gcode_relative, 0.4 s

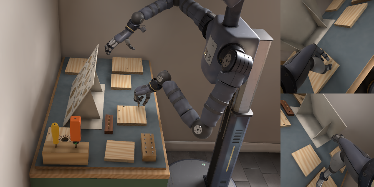R 539 -300 207, 0 0 -100, 91 42 0, 96, tips 15 -37 107, 21 129 107, 4 130 109, -13 130 104, -31 125 83. L 436 -1 65, 2 -1 -100, -91 42 -2, 5, tips 15 -31 125, 16 -60 125, 7 -43 74, -10 -40 66, -21 -39 59. Base. Camera 641 1447 1093, -11 -83 -55, -99 8 8

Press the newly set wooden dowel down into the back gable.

T2 G91 G1 X0.5 Y-0.2 Z-4.3 A0.0 B0.0 C0.0 S8.2
T2 M100 (index) -0.8 -2.9 0.2
